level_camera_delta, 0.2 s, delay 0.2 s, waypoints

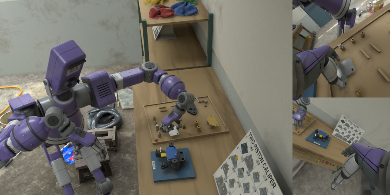R -298 925 1003, 1 100 0, 99 -1 -14, 96, tips 15 -12 123, 21 106 124, 4 106 125, -13 107 122. L 53 1173 1418, 12 99 1, 98 -12 18, 36, tips 15 -12 112, 15 -82 112, 7 -44 74, -10 -40 66. Base. Camera 2014, -4 55 83, 100 7 0

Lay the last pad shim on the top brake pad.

R500500499 L499503501499502513501t500500500m500500500r500500500 B500500500
